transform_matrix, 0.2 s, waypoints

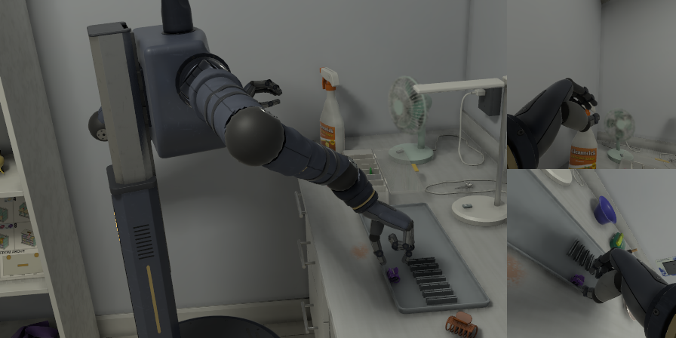R 372 -453 59, -5 -20 -98, 96 -27 0, 18, tips 15 24 124, 15 70 126, 6 43 74, -10 40 66, -21 40 59. L 354 242 231, 89 -43 -13, -32 -40 -86, 15, tips 15 -32 124, 21 -62 125, 4 -62 125, -13 -62 121, -28 -64 109. Base. Camera -164 -1438 753, 23 89 -39, 96 -28 -8
right matrix: 0.262 0.964 -0.053 0.372 0.942 -0.267 -0.202 -0.453 -0.209 0.003 -0.978 0.059; gripper: 0.018; thumb: 0.015 0.024 0.124; index: 0.015 0.070 0.126; middle: 0.006 0.043 0.074; ring: -0.010 0.040 0.066; little: -0.021 0.040 0.059
left matrix: -0.315 -0.323 0.893 0.354 -0.808 -0.402 -0.431 0.242 0.498 -0.857 -0.134 0.231; gripper: 0.015; thumb: 0.015 -0.032 0.124; index: 0.021 -0.062 0.125; middle: 0.004 -0.062 0.125; ring: -0.013 -0.062 0.121; little: -0.028 -0.064 0.109
base: 0.000 0.000 0.000

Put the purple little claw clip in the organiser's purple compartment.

right matrix: 0.170 0.985 -0.034 0.372 0.963 -0.174 -0.206 -0.451 -0.209 0.003 -0.978 0.051; gripper: 0.017; index: 0.016 0.070 0.126; middle: 0.006 0.044 0.074
